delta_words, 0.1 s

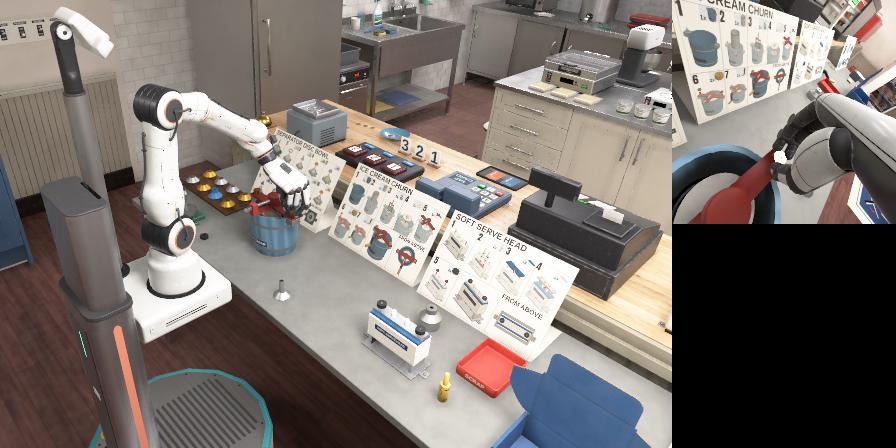R -110 937 1586, 0 100 1, 92 0 -38, 15, tips 21 47 176, 34 85 177, 8 83 177, -14 58 84, -30 58 76. Base. Camera 1133, 2 53 85, 100 -4 0

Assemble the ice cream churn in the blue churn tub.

R right 3 up 1 away 2 tipnear 1 cw 27 close 15t503529490i498488496m500489495r500501497l500501497 B500500500
